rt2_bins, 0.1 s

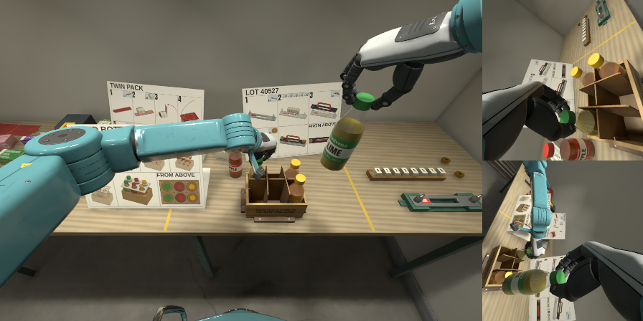R 420 -213 470, 32 -18 -93, 61 79 6, 23, tips 16 27 125, 24 66 126, 6 64 125. L 529 -54 198, 23 14 -96, -65 76 -4, 23, tips 15 -27 124, 24 -65 125, 7 -64 125. Base. Head 0 48. Camera 112 0 649, 67 0 -74, 0 -100 0

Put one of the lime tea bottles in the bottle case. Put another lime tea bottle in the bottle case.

0 128 128 128 128 128 128 234 128 128 128 128 128 128 128 128 128 128 128 124 128 128 128 235 128 128 128 128 128 128 128 128 128 128 128 128 128 128
